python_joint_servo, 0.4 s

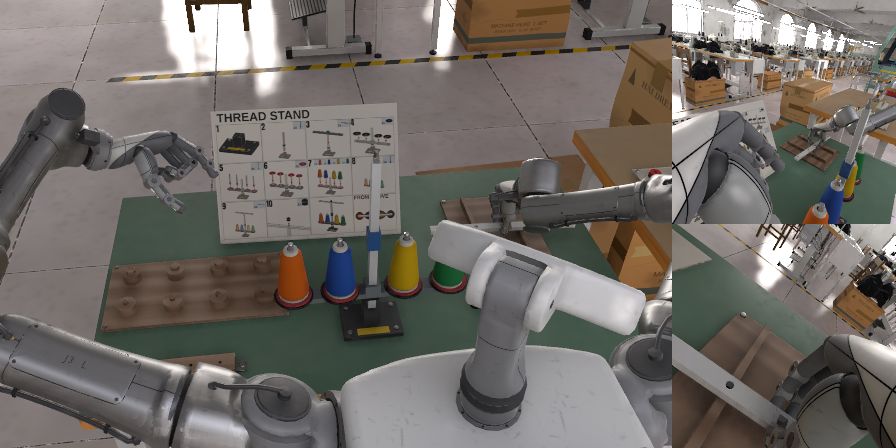R joints 84 60 -106 92 53 -40 78, 775 -302 37, 0 0 -100, 100 -5 0, 14, tips 16 36 134, 26 66 135, 6 66 135, -11 43 68. L joints 83 94 -65 94 157 -67 -7, 557 337 367, -33 -63 -70, -81 57 -14, 47, tips 12 -8 134, 16 -94 136, 7 -47 80, -11 -43 72. Torso joints 560. Base. Camera -358 210 1028, 76 -9 -64, -12 -99 -1
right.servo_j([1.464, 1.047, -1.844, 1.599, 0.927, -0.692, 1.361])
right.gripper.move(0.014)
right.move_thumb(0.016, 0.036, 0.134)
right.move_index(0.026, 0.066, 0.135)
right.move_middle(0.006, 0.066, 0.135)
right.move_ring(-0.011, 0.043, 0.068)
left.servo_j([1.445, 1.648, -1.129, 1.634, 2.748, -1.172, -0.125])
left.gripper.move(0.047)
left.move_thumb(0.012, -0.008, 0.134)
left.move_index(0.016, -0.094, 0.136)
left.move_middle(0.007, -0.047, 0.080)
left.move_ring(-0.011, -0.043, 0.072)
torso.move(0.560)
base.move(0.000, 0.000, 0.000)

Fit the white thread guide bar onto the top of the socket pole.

right.servo_j([1.590, 1.096, -1.845, 1.724, 1.009, -0.787, 1.358])
right.gripper.move(0.000)
right.move_thumb(0.019, 0.063, 0.123)
right.move_index(0.024, 0.051, 0.130)
right.move_middle(0.006, 0.054, 0.129)
right.move_ring(-0.011, 0.044, 0.063)
left.servo_j([1.446, 1.650, -1.129, 1.635, 2.748, -1.173, -0.124])
left.gripper.move(0.046)
